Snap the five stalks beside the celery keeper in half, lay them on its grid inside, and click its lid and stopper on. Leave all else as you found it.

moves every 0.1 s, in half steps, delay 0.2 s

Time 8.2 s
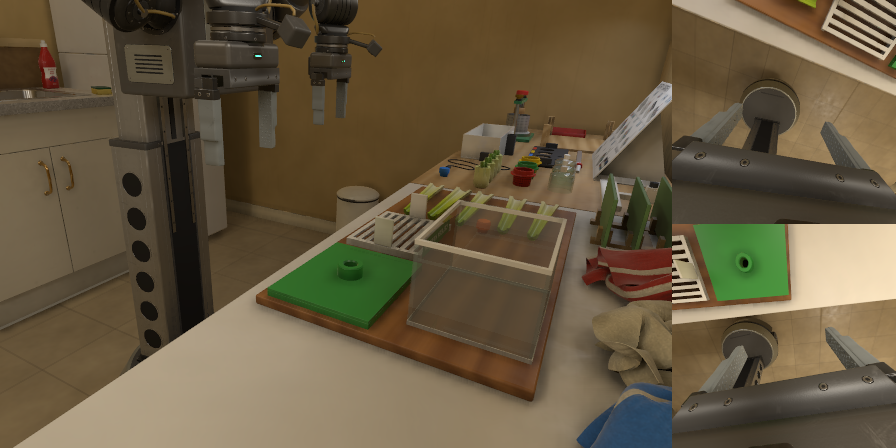C520 R476526391500600500464500407110e424421389 L501528489500600500464500407110e519422539

hold
hold
hold
hold
R500498500 B501500495
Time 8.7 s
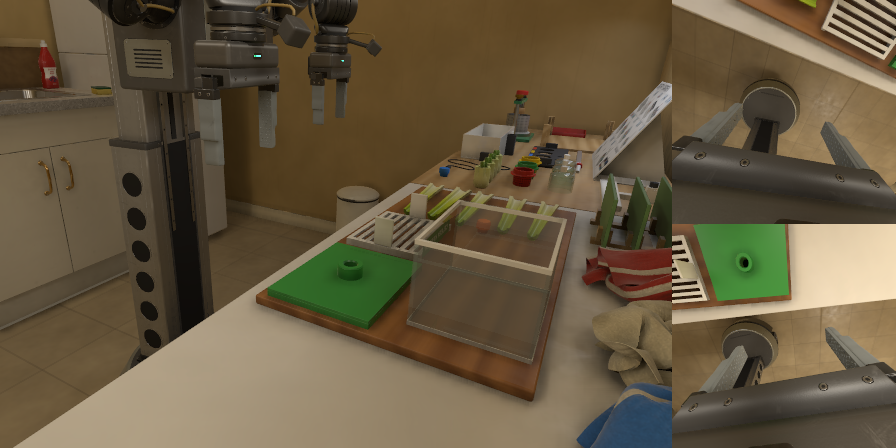C520 R476526391500600500464500407110e424420388 L501528489500600500464500407110e519422538

B503500485
B506500472
R498500496 B509500460
L500500496 B512499449
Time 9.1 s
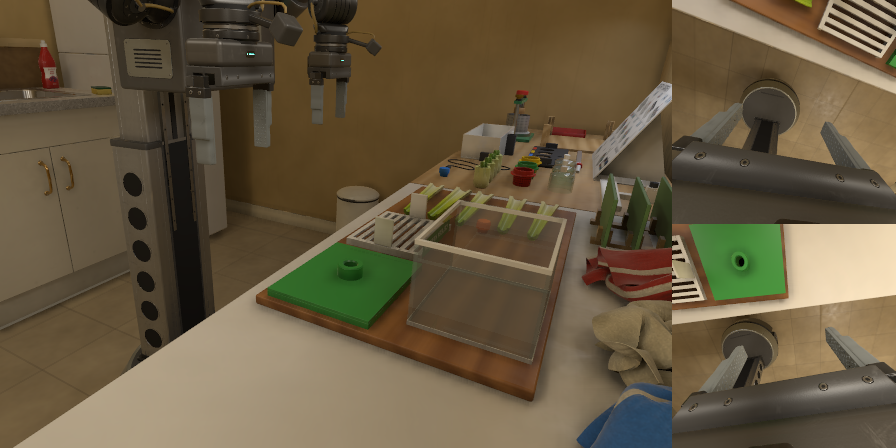C520 R473525390500600500461500408110e423420388 L501527487500600500461500408110e520421536

R497500498 B514499440
B515499434
R497500501 B516499428
L497498501 B517499421
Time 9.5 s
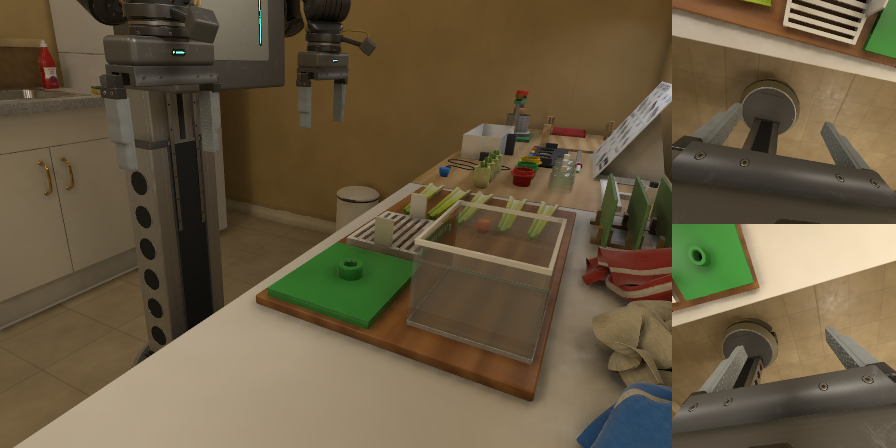C520 R451526379500600500446500416110e400420387 L496528469500600500446500416110e524422514

B518499419
B518499420
B518499421
B518499422
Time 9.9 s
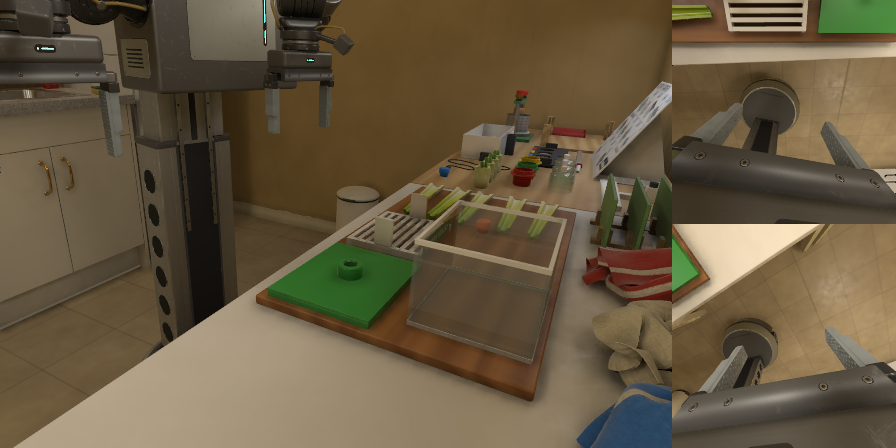C520 R421526371500600500428500431110e373420391 L486527449500600500428500431110e522421486

B516499427
B514499435
B513499444
B511499454
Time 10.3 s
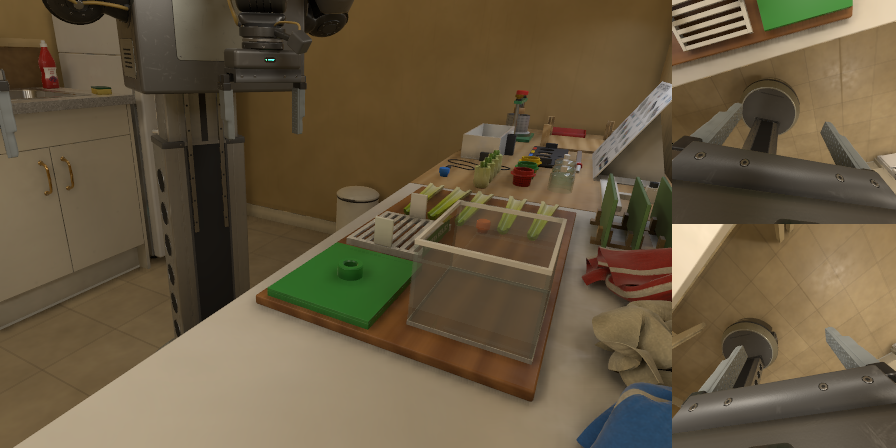C520 R395526371500600500416500446110e355420398 L474527435500600500416500446110e518421466

R504498500 L503500502 B508499464
B505500477
B503500488
R503498502 L503500502 B506500497
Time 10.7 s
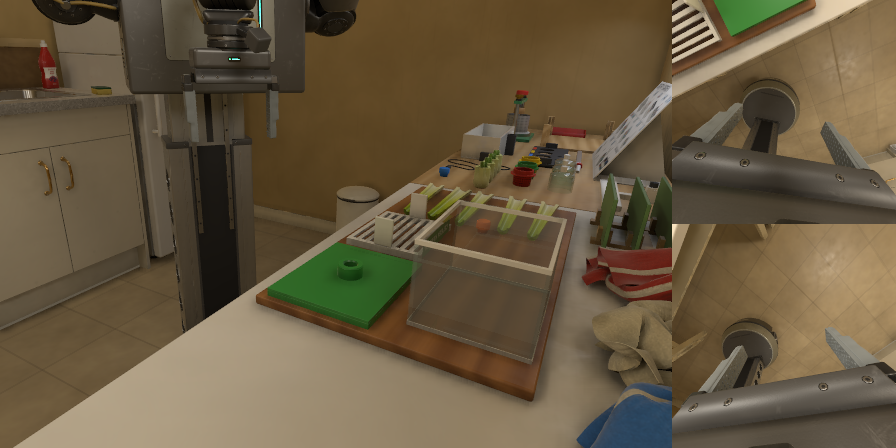C520 R378526373500600500410500457110e339420407 L464528426500600500410500457110e511421449

B517500500
B532500501
B546500501
L504504489 B556500501
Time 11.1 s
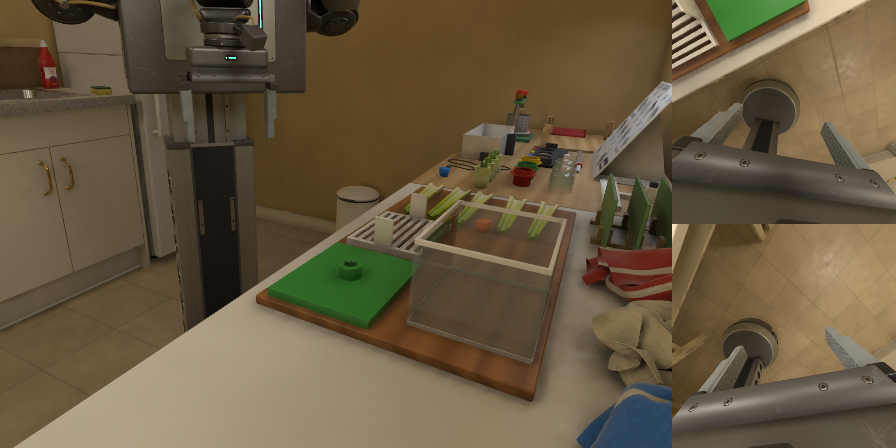C520 R380525369500600499409500458110e341419401 L466527421500600499409500458110e513421442

B561500501
B561500501
B554500501
B545500500
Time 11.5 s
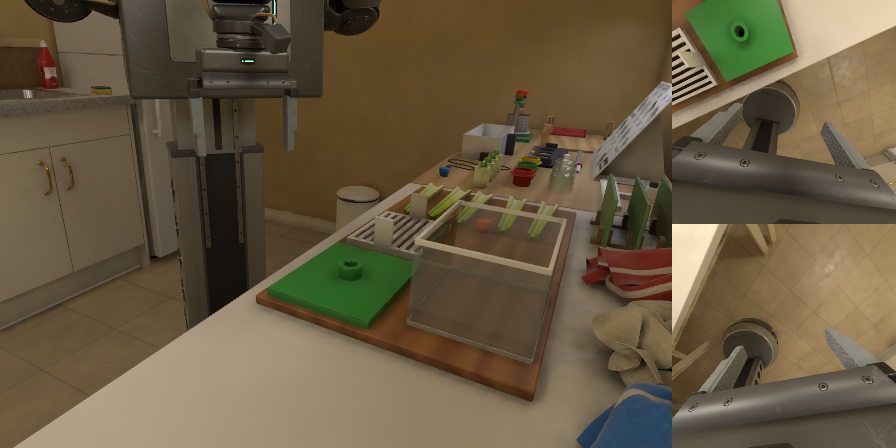C520 R391526345500600500409500458110e352419379 L477528398500600500409500458110e524421421

B532500500
R498498503 B516500500
hold
hold
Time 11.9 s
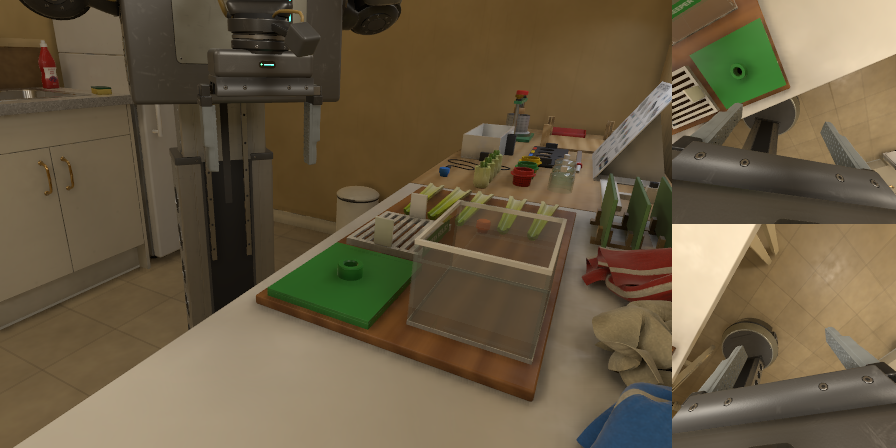C520 R397526332500600500409500458110e357419367 L483528385500600501409500458110e529421409

hold
hold
hold
hold
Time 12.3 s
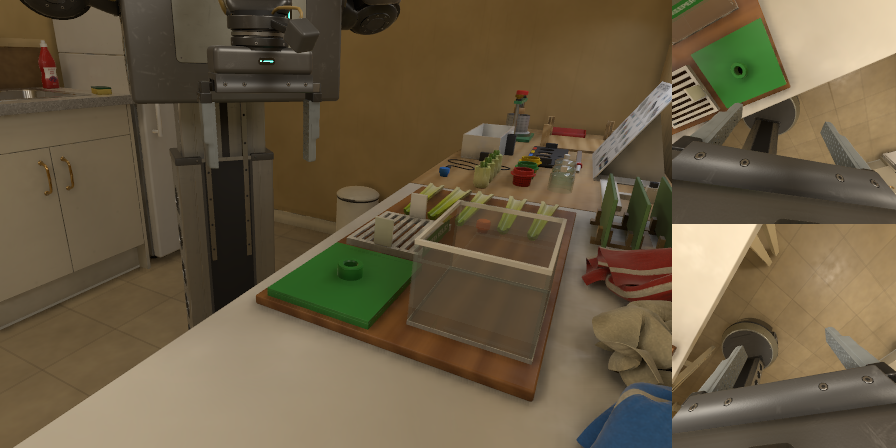C520 R397525333500600500409500458110e358419366 L483527386500600500409500458110e530421408

hold
hold
B500500501
B501500508
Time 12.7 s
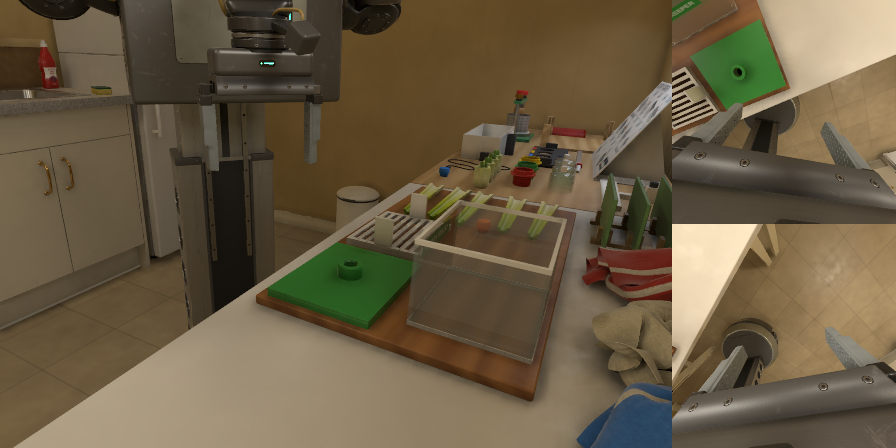C520 R397526332500600500409500458110e358420366 L483527385500600500409500458110e530421408

B503500520
R503500499 B505500533
L504500500 B506500545
R507498500 L506500501 B507500555
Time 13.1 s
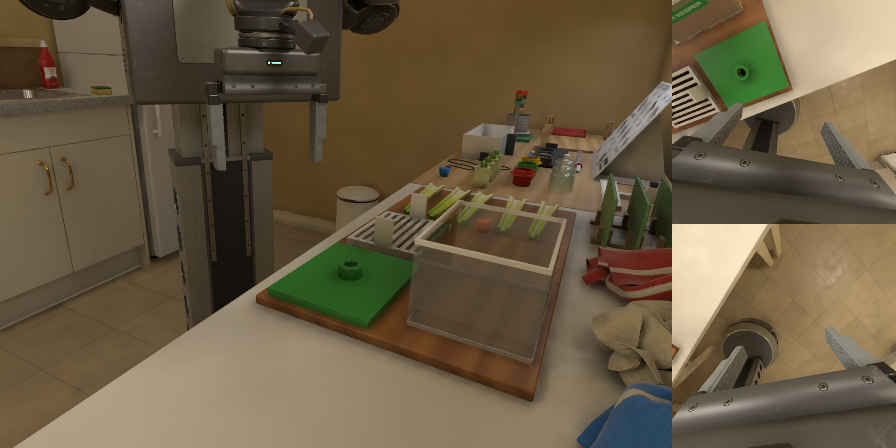C520 R402526330500600500411500455110e361420363 L486527386500600500411500454110e531421409

B509501565
B510501572
R503500499 B510501575
B511501577
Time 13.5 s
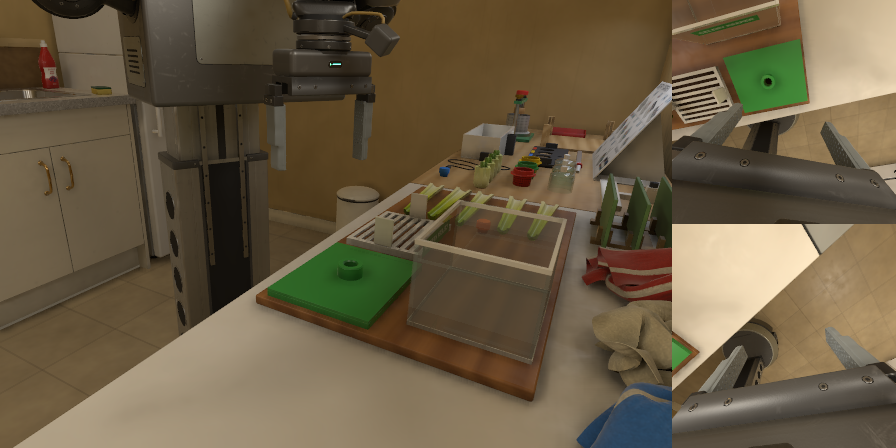C520 R430525320500600500420500440110e381419348 L503527390500600500420500440110e543421420

L501500503 B511501579
B511501579
B511501576
B510501572
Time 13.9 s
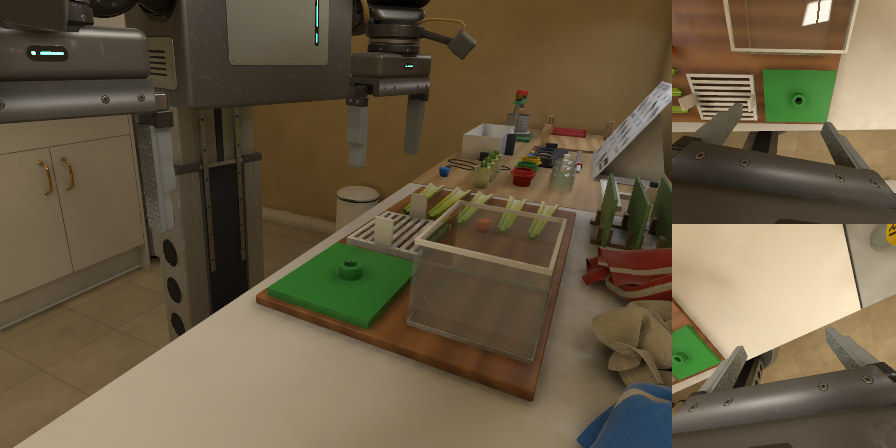C520 R468526315500600500435500424110e414419331 L524528400500600500436500424110e556421438

B509501564
B508501555
B506500545
L498498499 B504500534
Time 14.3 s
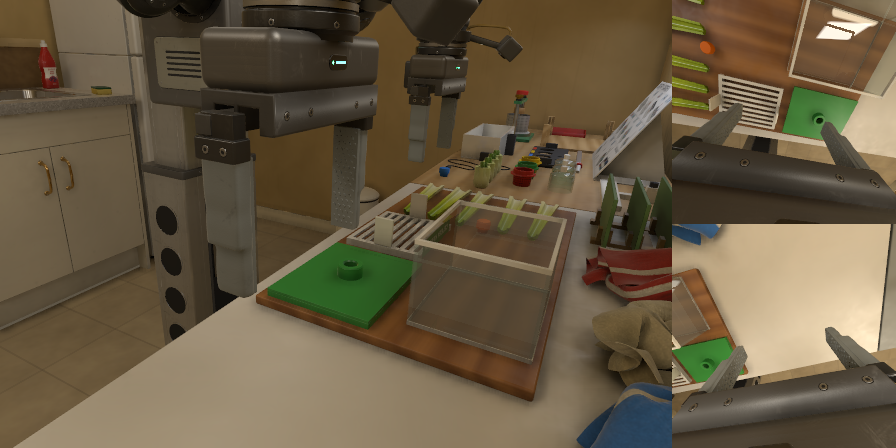C520 R506526319500600500454500411110e454419322 L542528414500600500454500411110e565421460

R496500500 L497498498 B503500521
B502500509
L497500498
R497500498
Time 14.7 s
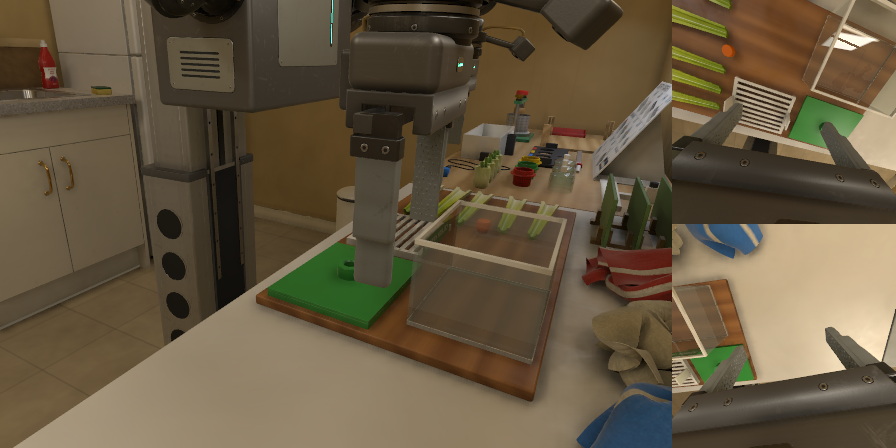C520 R517526322500600500460500408110e465419321 L546527419500600500460500408110e566421467

hold
hold
L502500501
hold
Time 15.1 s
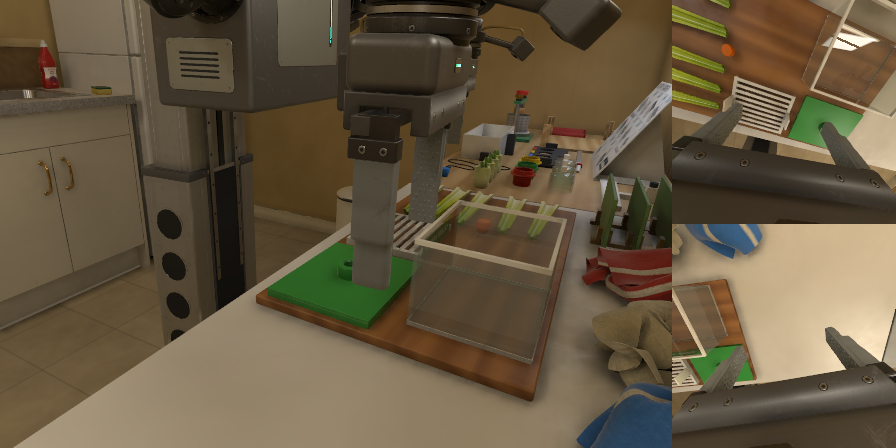C520 R516526322500600500460500408110e465420321 L546527419500600500460500408110e566421467

hold
hold
R500486500
R500472500
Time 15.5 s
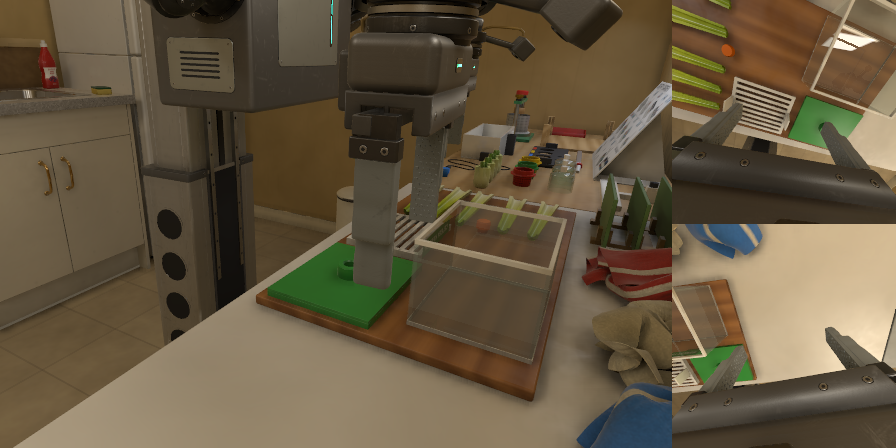C520 R517526322500600500460500408110e465420321 L546527418500600500460500408110e566421466

R500456500
R499450502500500500460
R499458502500500500460
R499474502500500500460
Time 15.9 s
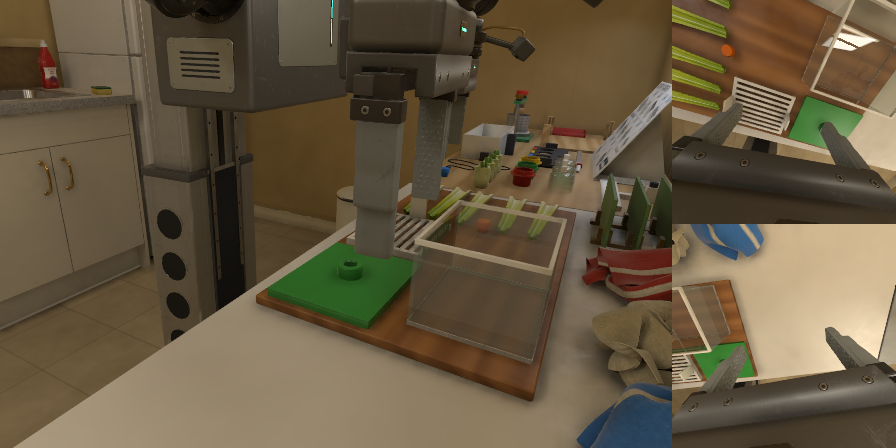C520 R517520322500600500460500408110e463417323 L546527419500600500460500408110e566421466

R500488500500500500460
R500496500500500500469
hold
hold
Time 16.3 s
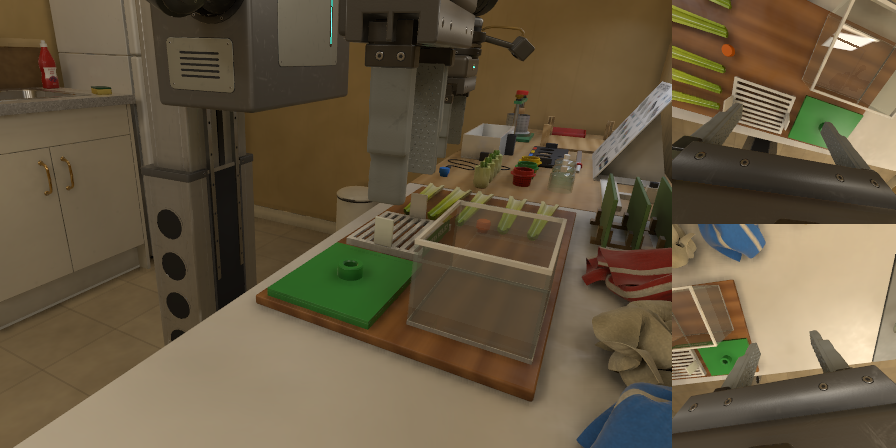C520 R517515322500600500460500408056e461414325 L546527419500600500460500408110e566421466

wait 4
R499498497
R496496495
R491494492499502497500
R487492490
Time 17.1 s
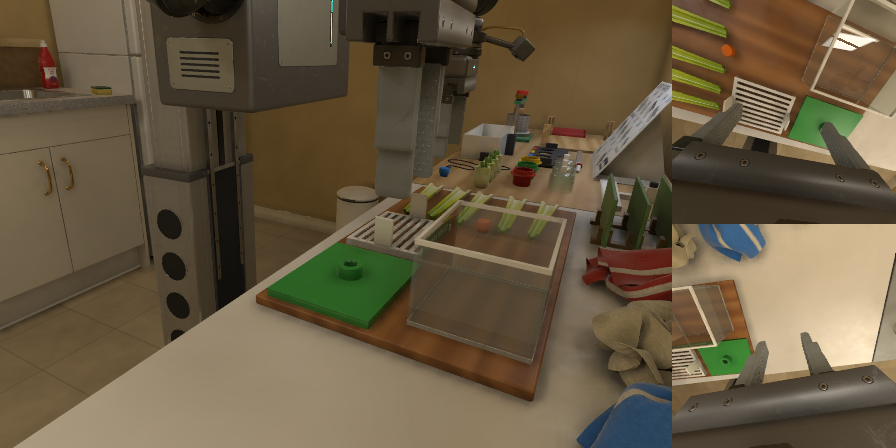C520 R516515322500600500460500408047e461414325 L546527419500600500460500408110e566421466

R482490487500504496500
R478488482500504496500e465498500
R473488482500504496500e460498502
R472488481501504494500e453502500
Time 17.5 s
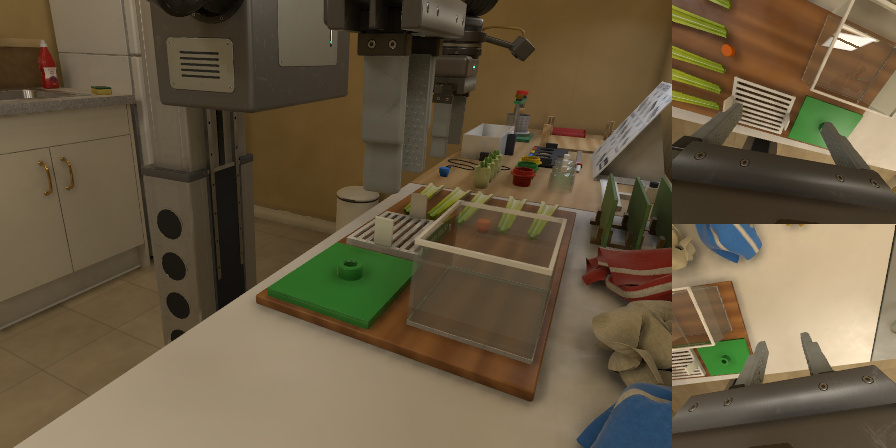C520 R514513319503600500458501409047e454414324 L546527419500600500460500408110e566421466

R471488483502504492500e446508496
R467490481502504492500e442510496
R463492483503504490500e439516497
R464496486503504490500
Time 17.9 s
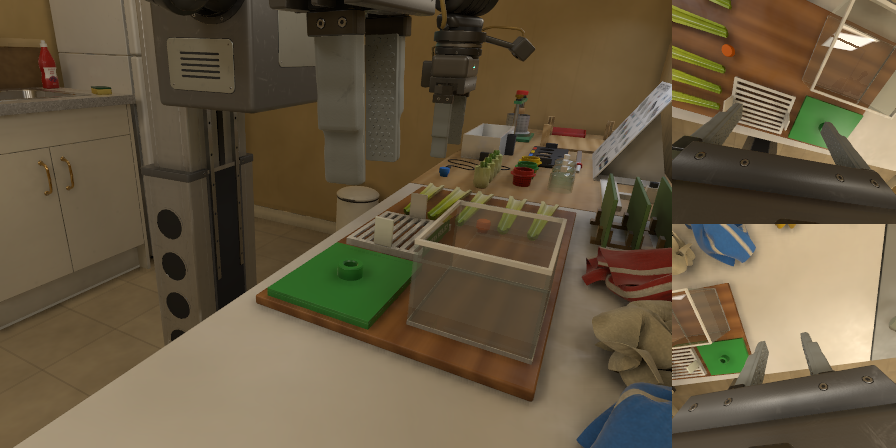C520 R509511316507600501456504410047e447415324 L546527419500600500460500408110e566421467

R465498489504502489500
R466502494507502488500
R469506498508500486500
R473512503510498487500
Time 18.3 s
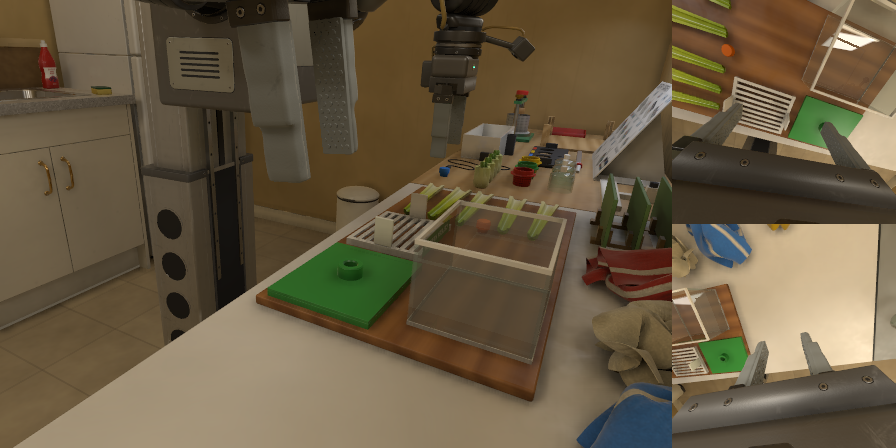C520 R501510312515599504454510412047e430421323 L546527419500600500460500408110e566421466

R480516507510496487500
R486518512511494486500e448554493
R492522521512492484500e450566491
R500524528512488484500e456572488
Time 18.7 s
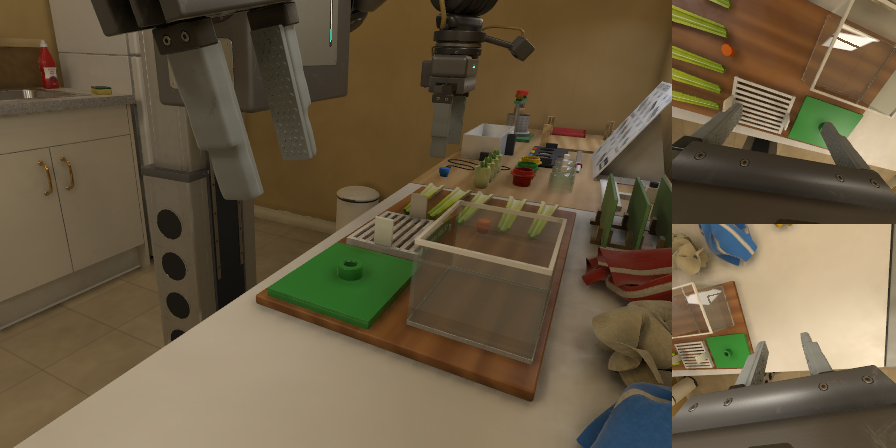C520 R496512313523597510457519412047e421428322 L546527419500600500460500408110e566421467

R509528533512486484500e467576485
R516528540513484482500e481580484
R525530547515480483500e492580482
R533528554514478485500e503578479
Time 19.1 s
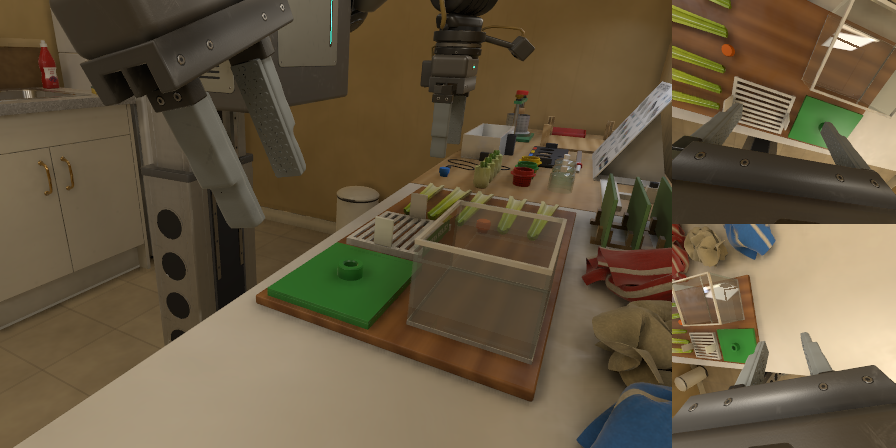C520 R495517318533592520466531411047e412442319 L546527419500600500460500408110e566421467

R537526559513474487500e519576476
R543522565511472486500e532576477
R547516570511468486500e540566475
R549510571508466486500e552556475
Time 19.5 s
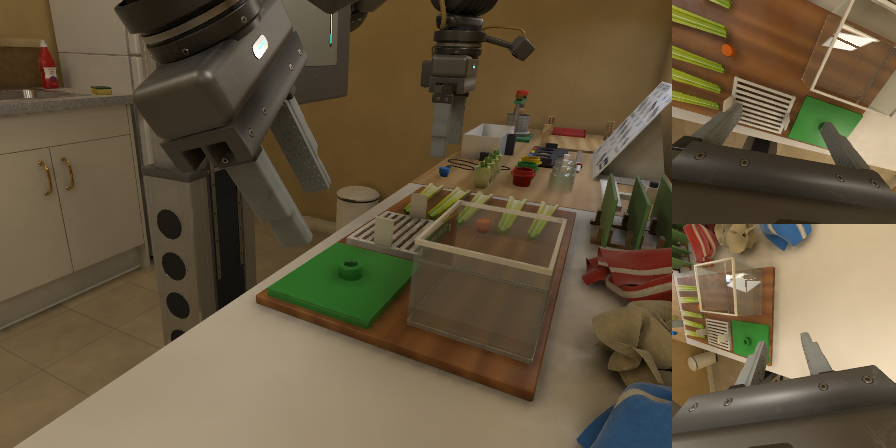C520 R501522328539586534484543411047e413458315 L546527419500600500460500408110e566421467

R548506572504464489500e559550474
R546500571502462489500e567538477
R544494568497460489500e573522478
R541488564494460490500e578510481
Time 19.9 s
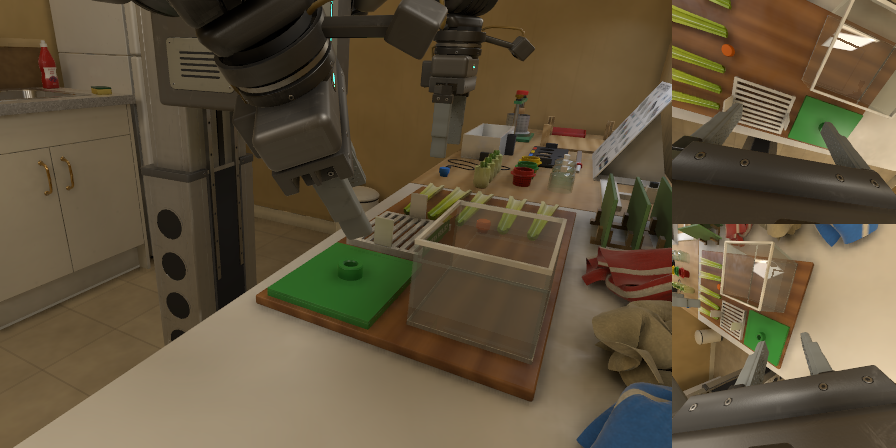C520 R511525342537580548509548413047e422470311 L546527419500600500460500408110e566421466

R536486561491460492500e582494483
R530484555490462494500e580484487
R525482547485462494500e578474493
R519482539484462495500e575464495
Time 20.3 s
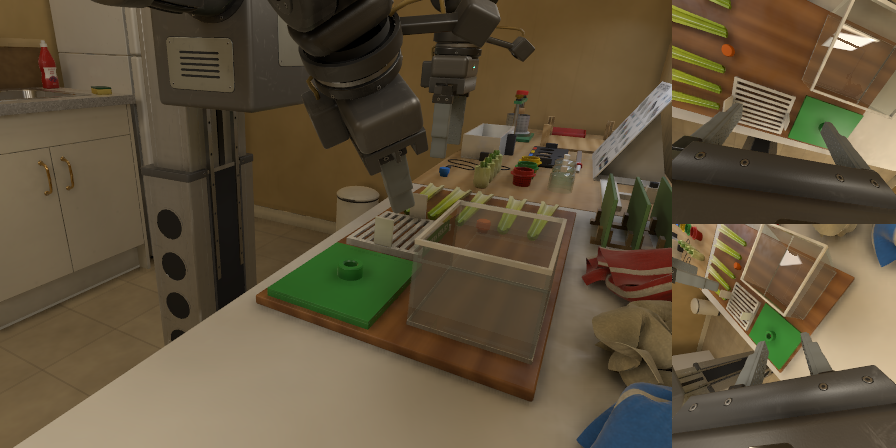C520 R519523355528579554536544417047e438473307 L546528419500600500460500408110e566421466

R516482532481462496500e574454500
R512482523479466497500e565446504
R507480516478470498500e558440508
R505478508475472499500e552438510
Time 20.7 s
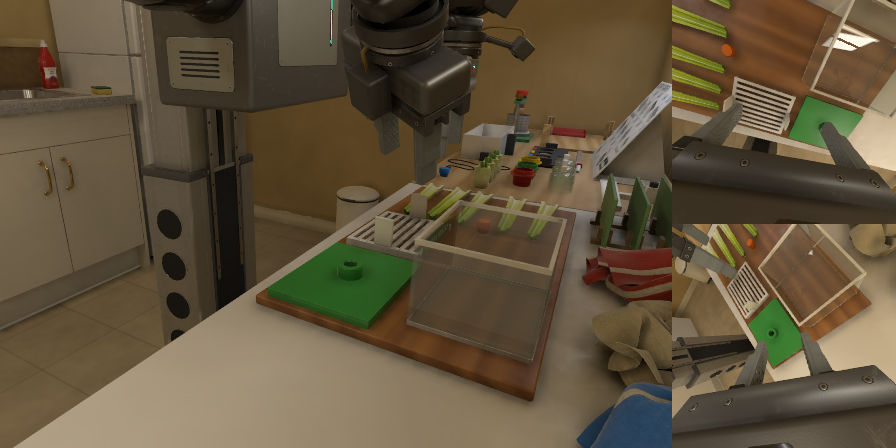C520 R523520363517584551558533426047e454466306 L546527419500600500460500408110e566421466

R502478501475472499500e546436513
R500480496475476499500e540434519
R499478490476478502500e534432520
R496476486476482502500e528432523
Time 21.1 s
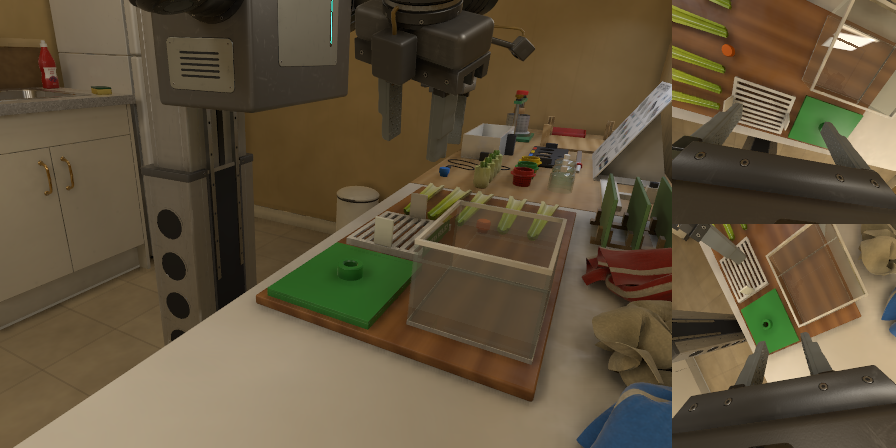C520 R524516365508592537574520436047e466450309 L546527419500600500460500408110e566421466

R496476484476484502500e521434524
R494478483476486502500e515438523
R495478481478488501500e513442526
R495478481480490502500e507448523
